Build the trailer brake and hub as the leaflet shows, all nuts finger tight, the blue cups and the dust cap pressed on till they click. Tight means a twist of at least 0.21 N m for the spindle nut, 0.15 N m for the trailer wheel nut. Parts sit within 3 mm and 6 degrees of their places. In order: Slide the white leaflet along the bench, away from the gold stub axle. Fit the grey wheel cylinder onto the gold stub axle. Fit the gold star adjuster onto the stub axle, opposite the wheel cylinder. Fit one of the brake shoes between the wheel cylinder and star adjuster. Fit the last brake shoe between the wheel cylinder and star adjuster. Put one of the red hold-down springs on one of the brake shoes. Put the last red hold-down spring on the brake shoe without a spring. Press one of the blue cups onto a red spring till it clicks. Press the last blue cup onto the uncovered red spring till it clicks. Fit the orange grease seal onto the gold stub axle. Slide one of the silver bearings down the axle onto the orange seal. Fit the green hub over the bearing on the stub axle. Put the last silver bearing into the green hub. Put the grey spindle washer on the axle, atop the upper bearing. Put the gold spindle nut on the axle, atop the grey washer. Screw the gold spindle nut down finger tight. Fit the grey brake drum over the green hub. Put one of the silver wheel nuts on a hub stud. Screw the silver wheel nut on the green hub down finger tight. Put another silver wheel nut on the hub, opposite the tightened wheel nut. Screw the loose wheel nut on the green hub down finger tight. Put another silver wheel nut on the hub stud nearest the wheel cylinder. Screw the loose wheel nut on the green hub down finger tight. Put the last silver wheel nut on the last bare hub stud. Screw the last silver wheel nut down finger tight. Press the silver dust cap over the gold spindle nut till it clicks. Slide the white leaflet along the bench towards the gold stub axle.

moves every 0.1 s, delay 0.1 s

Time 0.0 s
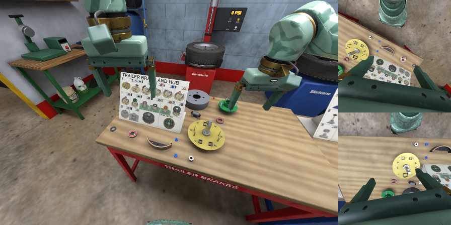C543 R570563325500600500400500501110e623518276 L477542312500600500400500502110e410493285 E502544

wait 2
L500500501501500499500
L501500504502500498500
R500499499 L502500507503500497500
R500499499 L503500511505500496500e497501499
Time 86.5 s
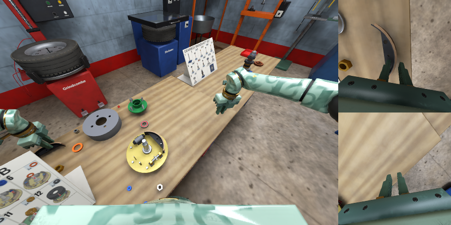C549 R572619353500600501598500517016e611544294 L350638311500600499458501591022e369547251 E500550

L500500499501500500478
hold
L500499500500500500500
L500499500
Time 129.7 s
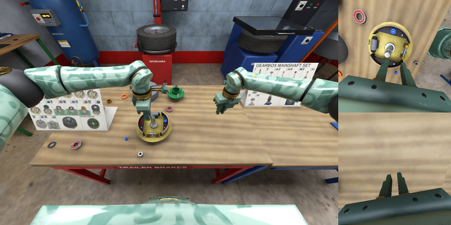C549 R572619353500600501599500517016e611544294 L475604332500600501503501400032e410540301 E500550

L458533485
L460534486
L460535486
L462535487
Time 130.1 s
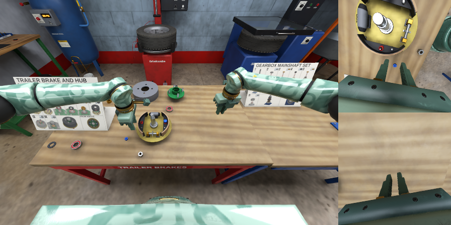C549 R572619353500600501599500517016e611544294 L459615327500600500503500400032e396546291 E500550

L470532489500500501500
L480527492
L490516496
hold
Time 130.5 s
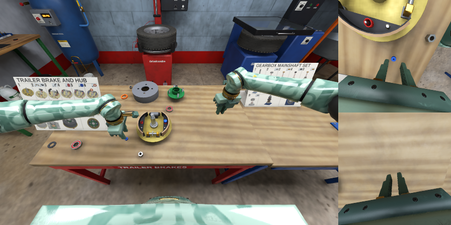C549 R572619353500600501599500517016e611544294 L444631322500600500504500400032e388551284 E500550

L499500500
hold
L500501500
L500511501
L499522503500500499500
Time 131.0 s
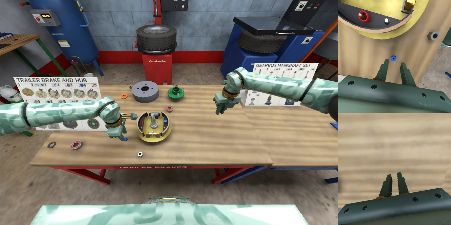C549 R572619353500600501599500517016e611544294 L443632322500600500504500400032e388552283 E500550

L499524503
L500519501
L500511499
hold
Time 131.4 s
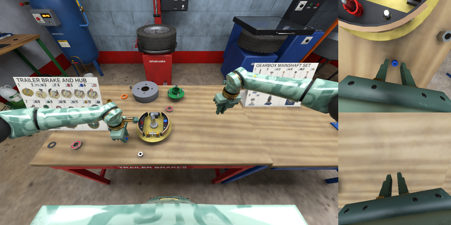C549 R572619353500600501598500517016e611544294 L443641323500600500504500400032e390556284 E500550

hold
L500499499500500500468
hold
hold
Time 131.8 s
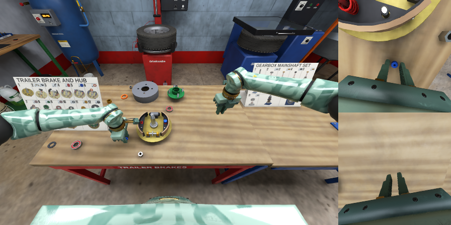C549 R572619353500600501599500517016e611544294 L443642323500600500504500400017e390557284 E500550

hold
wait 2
L503484503
L508468506
L516460512
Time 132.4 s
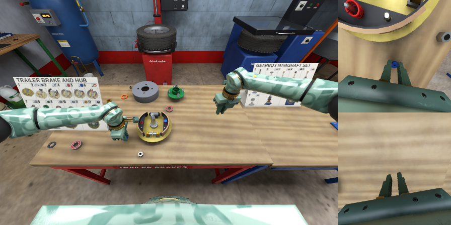C549 R572619353500600501599500517016e611544294 L444638323501600500504500400017e390556284 E500550

L522460517
L526460520
L527461521
L530468523500500501500
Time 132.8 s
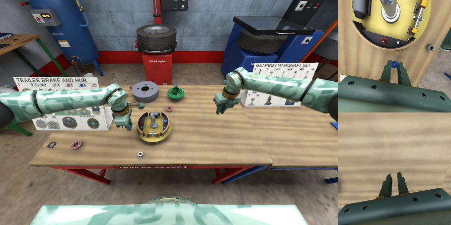C549 R572619353500600501599500517016e611544294 L453621331500600500504500400017e394548290 E500550

L532480524
L524501517
L512518509
L503517502
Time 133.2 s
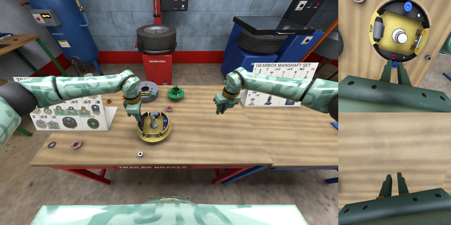C549 R572619353500600501599500517016e611544294 L464617339499600499504499400017e406545298 E500550

L500507500
hold
hold
L500501499
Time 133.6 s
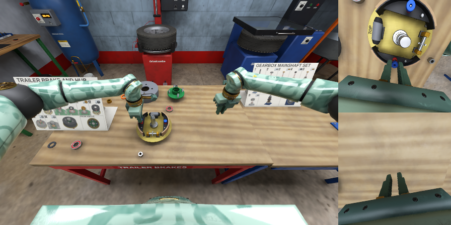C549 R572619353500600501599500517016e611544294 L465620340500600500504500400017e408547299 E500550

L500504499500500499500
L500506499
L499507500
L500507500
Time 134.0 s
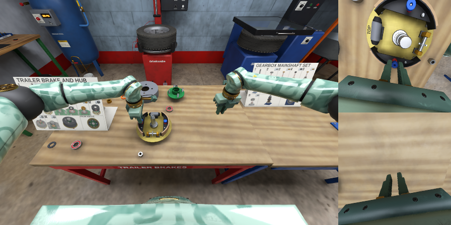C549 R572619353500600501599500517016e611544294 L465622339500600500504500400017e407549299 E500550

L500507499
L500507499
L500509499
L500510499
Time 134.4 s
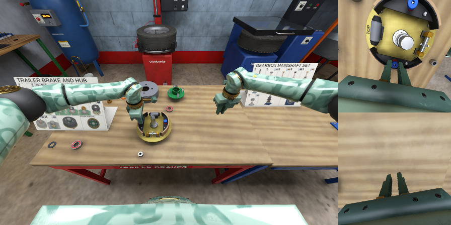C549 R572619353500600501599500517016e611544295 L465624340500600500504500400017e408550299 E500550

L500508499
L500504499
L499500499
L499497499
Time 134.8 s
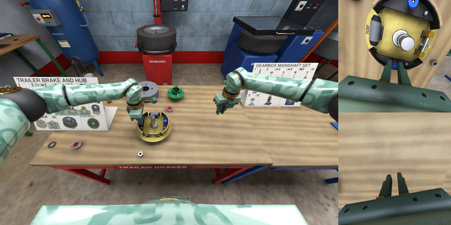C549 R572619353500600501598500517016e611544295 L465624340500600500504500400017e408550299 E500550

L500494499
hold
hold
L500494499500500500510
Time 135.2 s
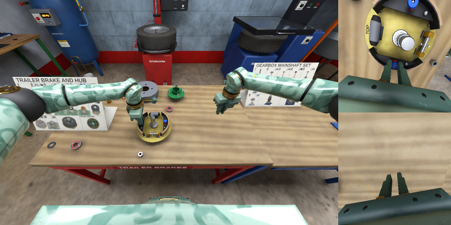C549 R572619353500600501599500517016e611544294 L465624339500600500504500400017e408550298 E500550

L500494499500500500509
hold
hold
L499499500
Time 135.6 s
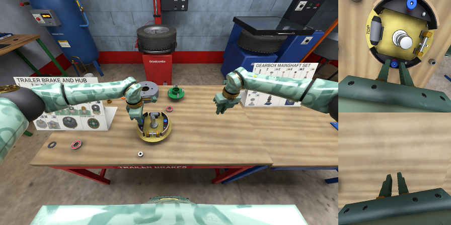C549 R572619353500600501599500517016e611544295 L465623340501600500504500400026e408549299 E500550

L500492500
L500484499
L500481500
L500484500
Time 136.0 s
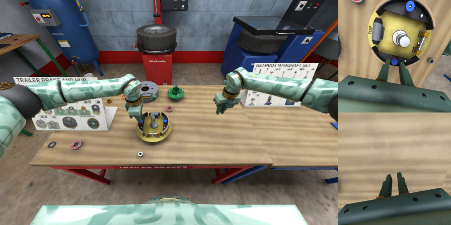C549 R572619353500600501599500517016e611544294 L465618339501600500504500400026e407547299 E500550

L500491500
L500497499
hold
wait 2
B501500501
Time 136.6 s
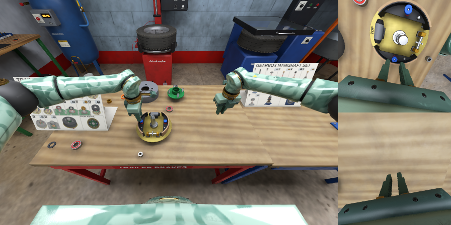C549 R572619353500600501599500517016e611544294 L465615339500600500504500400026e407545299 E500550

B504501501
B508502501
B511502500
B513503501
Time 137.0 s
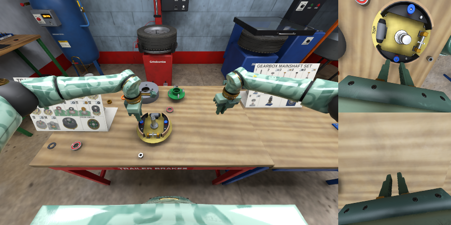C549 R572619353500600501599500517016e611544294 L465615339500600500503500400026e407545298 E500550

B515504501
B518504501
B520504501
B522505502
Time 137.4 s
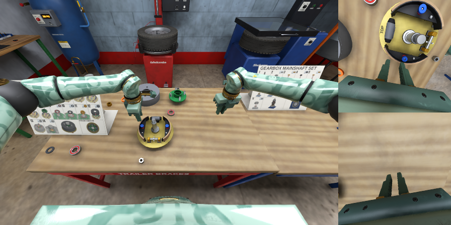C549 R572619353500600501599500517016e611544294 L465615340500600500503500400026e407545298 E500550

B524506502
B525506502
B525506502
B525506502
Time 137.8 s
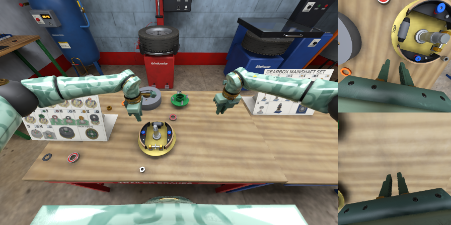C549 R572619353500600501599500517016e612544293 L465615339501600500503500400026e407545298 E500550

B525505501
B525505501
B524506502
B523506502
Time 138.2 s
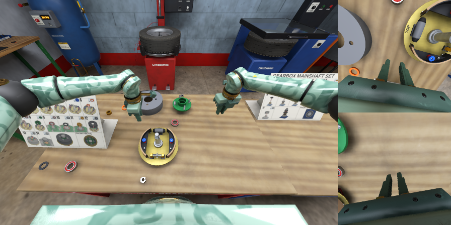C549 R572619353500600501599500517016e611544294 L465615339500600500503500400026e406545299 E500550

B521505502
B519504501
B517503501
B515503501
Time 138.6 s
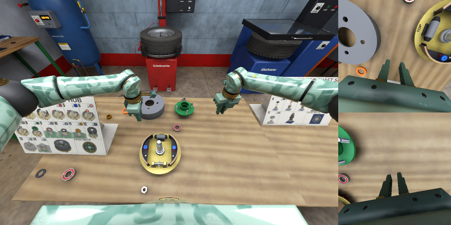C549 R572619353500600501599500517016e611544293 L465615339500600500503500400026e407545298 E500550

B512503501
B509502501
B505501500
hold
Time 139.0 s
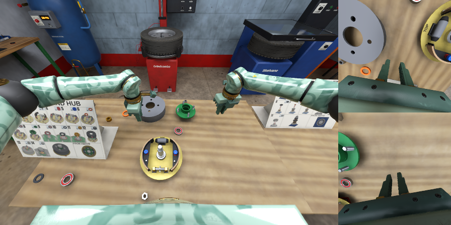C549 R572619353500600501599500517016e611544294 L465615339501600499503499400026e407545299 E500550

hold
hold
hold
hold
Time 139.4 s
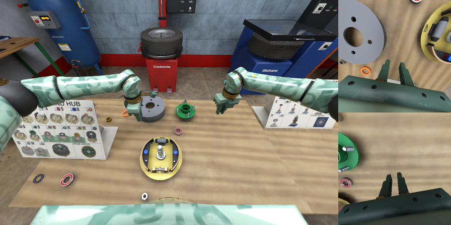C549 R572619353500600501599500517016e611544295 L465615339500600500503500400026e407545299 E500550

hold
L494499504500486502538
L489499509501470504500
L485500512502460505500
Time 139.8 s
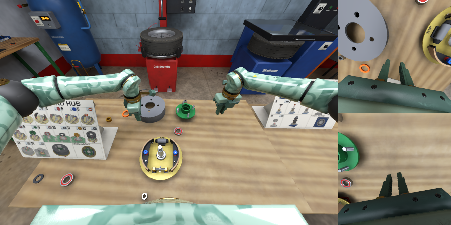C549 R572619353500600501599500517016e611544295 L464615340499600499511500401026e407545299 E500550

L483500513502456505500
L483499514503455506500
L483499514504455506500
L483499515506455506500
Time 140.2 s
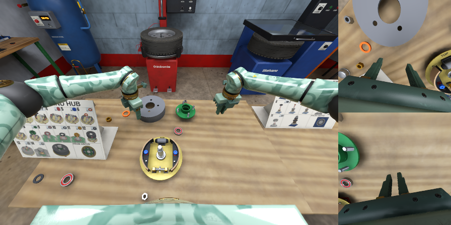C549 R572619353500600501599500517016e611544294 L457615346492600499567505426064e408546299 E500550

L482499514507454506500
L483499514507454506500
L483500514508455506500
L483501514509456507500
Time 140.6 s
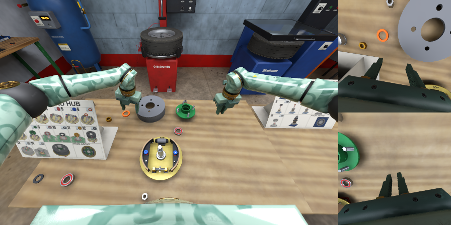C549 R572619353500600501599500517016e611544294 L449615353483599499598517493064e410547300 E500550

L483503514510456507500
L483508514511456506500
L482513513512456506500
L482515513513456507500e513508503
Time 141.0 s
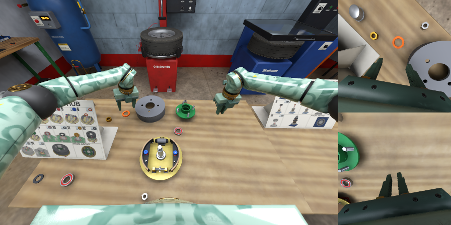C549 R572619353500600501599500517016e611544294 L441618359475597498580522557064e414550301 E500550

L483515514514456507500e515505503
L483515514516457506500e516504505
L484515513516459506500e518507504
L486517511513467505500e519510503
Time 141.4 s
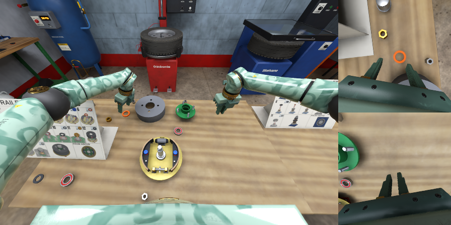C549 R572619353500600501599500517016e611544294 L434625365466594498526511596064e420553303 E500550

L490518508510476504500e518510502
L495512504506488502500
L499503501502496501500
hold
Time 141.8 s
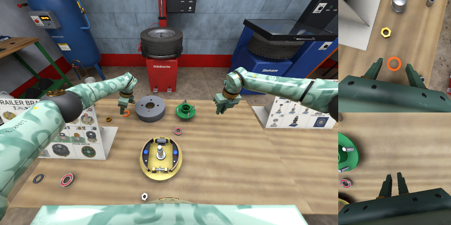C549 R572619353500600501599500517016e611544294 L430631367463593498496501600064e427557304 E500550

hold
hold
L500500500
L500506500
L500517501501501499500
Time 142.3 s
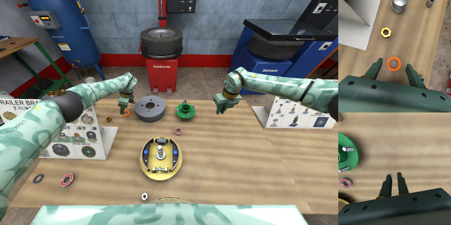C549 R572619353500600501599500517016e611544294 L430631368462593498496501600064e427557304 E500550

L499523501
L499523500
L500516500
L501507500
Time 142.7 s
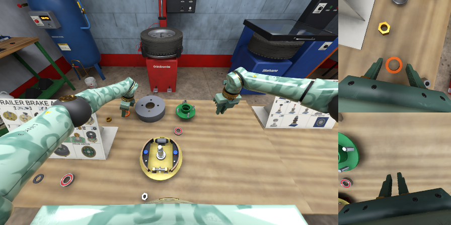C549 R572619353500600501599500517016e611544294 L430639368463593499497500600064e433562303 E500550

hold
hold
L499499500500500500478
hold
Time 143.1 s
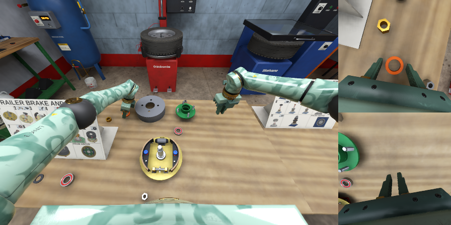C549 R572619353500600501599500517016e611544294 L430641368463593499497500600064e435563303 E500550

hold
L501500499
hold
hold
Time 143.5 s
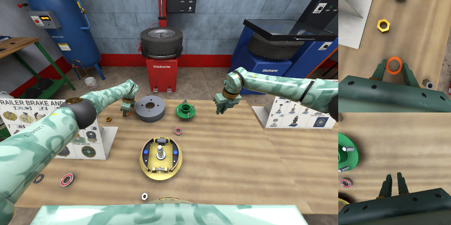C549 R572619353500600501599500517016e611544294 L430641368463593499497500600043e435563303 E500550

L500500499
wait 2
L504484496499504499500
L509468491497510497500
L516462481494520494500
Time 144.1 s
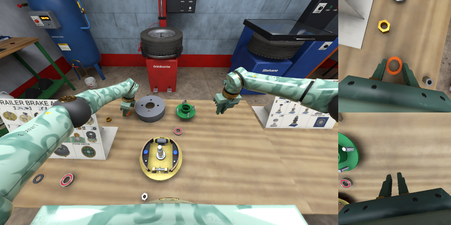C549 R572619353500600501599500517016e611544294 L431637367464593500501501600043e431562303 E500550

L524464472491529492500
L528465467490534491500
L529465466491536491500
L529465466492536491500
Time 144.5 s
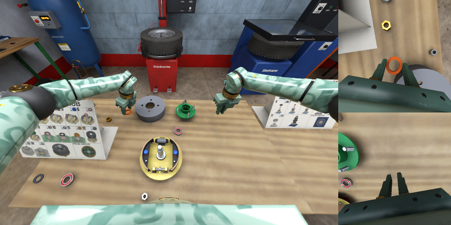C549 R572619353500600501599500517016e611544294 L442622356475597503543509590043e413550301 E500550

L529465467493537491500
L529464467495537492500
L530465466497537492500
L531467466498538492500
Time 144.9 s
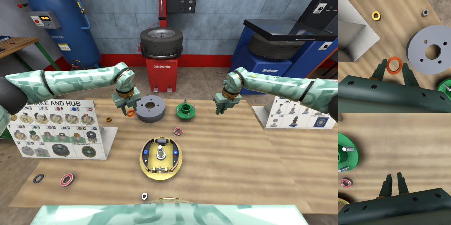C549 R572619353500600501599500517016e611544294 L452609344487599505580507559043e403541297 E500550

L532471465499540492500
L533482463500541492500
L534493461502543492500
L535498460505544492500
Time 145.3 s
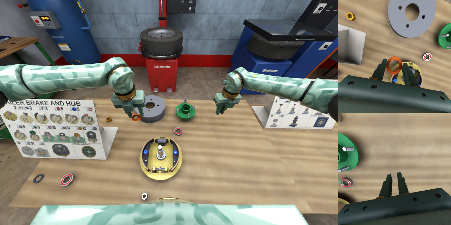C549 R572619353500600501599500517016e611544295 L468598327504600508600496498043e399536295 E500550

L535499460506544492500
L535499460508544492500
L535499460510544493500
L535498460513543493500
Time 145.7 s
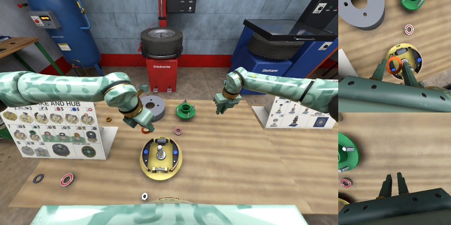C549 R572619353500600501599500517016e611544294 L482597311521597512578491438043e399538295 E500550

L534501462513540493500
L524512472509528495500
L512523485505515498500
L504518494502506499500
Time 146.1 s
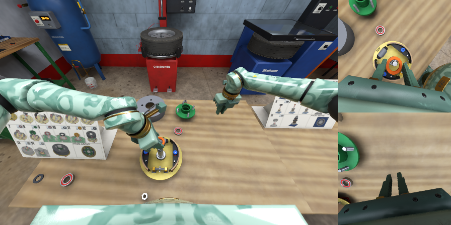C549 R572619353500600501599500517016e611544295 L494601298533593514540499408043e404540298 E500550

hold
hold
hold
L500502500501500499500
